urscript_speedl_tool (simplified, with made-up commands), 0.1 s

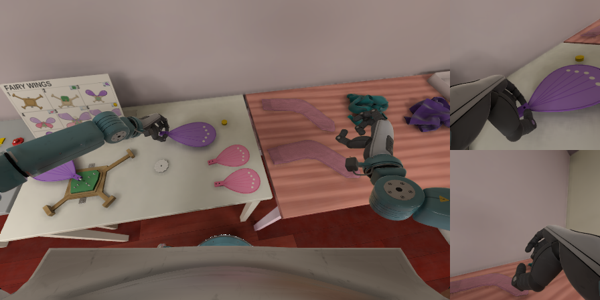R 344 379 301, -20 57 79, 64 -54 55, 17, tips 17 25 106, 17 70 108, 6 44 74. L -228 552 390, 34 94 -1, -3 0 -100, 4, tips 19 -33 106, 18 -59 108, 6 -44 64. Base. Head 0 60. Camera 575, 0 87 50, 100 0 0

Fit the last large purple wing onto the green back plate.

right: speedl(in_tool([0.000, 0.000, 0.000, 0.00, 0.00, 0.00]), a=5)
right: rq_move(210)
right: set_thumb([0.000, 0.000, 0.000])
right: set_index([0.000, 0.000, 0.000])
right: set_middle([0.000, 0.000, 0.000])
left: speedl(in_tool([0.020, 0.036, -0.198, 0.08, -0.02, -0.16]), a=5)
left: rq_move(255)
left: set_thumb([0.000, 0.000, 0.000])
left: set_index([0.000, 0.000, 0.000])
left: set_middle([0.000, 0.000, 0.000])
set_base([0.000, 0.000, 0.00])
set_head([0.00, 0.00])
